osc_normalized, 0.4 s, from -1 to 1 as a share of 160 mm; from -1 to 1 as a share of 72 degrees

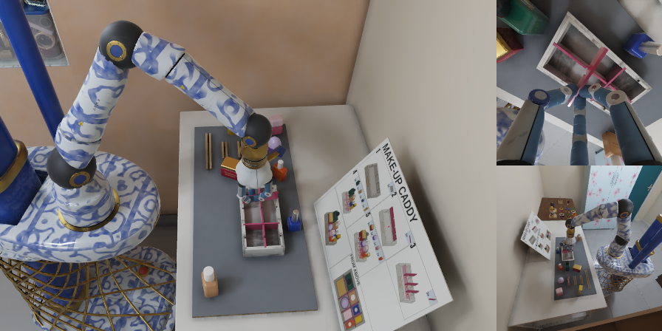R 489 87 98, 0 4 -100, 37 -93 -4, 1, tips 0 -11 146, 7 4 145, -5 4 146. Base. Camera 592 -624 1049, -11 65 -76, 98 18 2

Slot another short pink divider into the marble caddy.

[0.006, -0.009, -0.073, 0.001, 0.004, -0.079, 1.00, 0.000, 0.000, 0.000, 0.000, 0.000, 0.000, 0.000, 0.000, 0.000, 0.000, 0.000, 0.000]
